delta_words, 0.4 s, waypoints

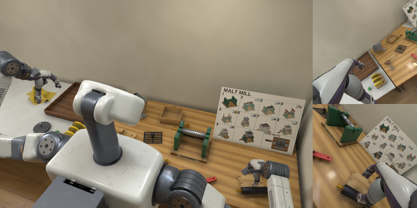R 402 959 635, 0 100 0, 3 0 100, 52, tips 16 13 124, 23 81 125, 7 81 125, -10 40 66, -21 39 59. L -480 598 831, 0 100 0, -38 0 -92, 96, tips 15 12 123, 23 -106 124, 6 -106 125, -10 -40 66, -21 -39 60. Base. Camera 1780, -2 63 78, 100 3 0

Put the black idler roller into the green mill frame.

R right 18 down 18 near 22 ccw 1 close 1t500500500i500500500m500500500r500500500l500500500 L right 0 tipaway 0t500500500i499500500m500500500r500500500l500500500 B500500500
